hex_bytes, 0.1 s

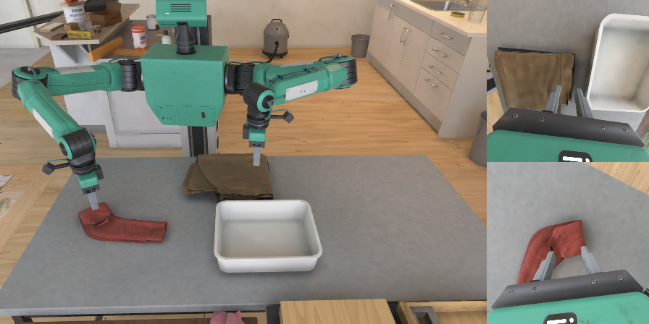R -461 732 891, -4 100 6, -52 -7 85, 52. L 48 634 981, 0 100 0, -8 0 -100, 29. Base. Camera 815, 0 55 83, 100 -1 0

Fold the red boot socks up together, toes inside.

80084F80C85D7E27FD870800800800800800800BB9800800800
